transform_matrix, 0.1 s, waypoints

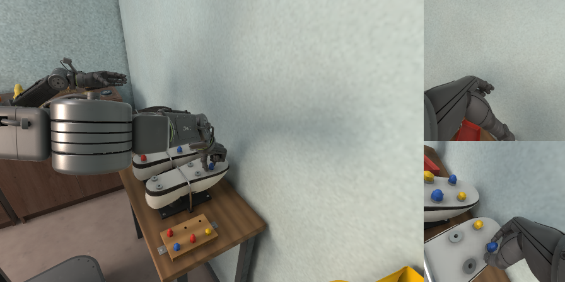R 603 -279 134, -2 -1 -100, 96 26 -3, 13, tips 13 22 104, 13 57 105, 6 36 59, -9 35 50, -18 33 47. L 496 201 301, 51 -85 -9, -86 -52 2, 81, tips 13 10 103, 18 -89 104, 3 -89 105, -11 -90 102, -24 -88 86. Base. Camera 238 -736 592, 53 66 -53, 79 -61 3
right matrix: -0.263 0.964 -0.023 0.603 0.965 0.263 -0.012 -0.279 -0.005 -0.025 -1.000 0.134; gripper: 0.013; thumb: 0.013 0.022 0.104; index: 0.013 0.057 0.105; middle: 0.006 0.036 0.059; ring: -0.009 0.035 0.050; little: -0.018 0.033 0.047
left matrix: 0.066 -0.856 0.513 0.496 -0.066 -0.516 -0.854 0.201 0.996 0.022 -0.091 0.301; gripper: 0.081; thumb: 0.013 0.010 0.103; index: 0.018 -0.089 0.104; middle: 0.003 -0.089 0.105; ring: -0.011 -0.090 0.102; little: -0.024 -0.088 0.086
base: 0.000 0.000 0.000

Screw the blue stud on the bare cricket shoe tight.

right matrix: -0.784 0.621 -0.005 0.606 0.621 0.784 -0.006 -0.279 0.000 -0.008 -1.000 0.136; gripper: 0.012; thumb: 0.013 0.023 0.104; index: 0.013 0.055 0.105; middle: 0.006 0.037 0.062; ring: -0.009 0.034 0.053; little: -0.018 0.033 0.049
left matrix: 0.065 -0.856 0.513 0.497 -0.066 -0.517 -0.854 0.202 0.996 0.022 -0.090 0.301
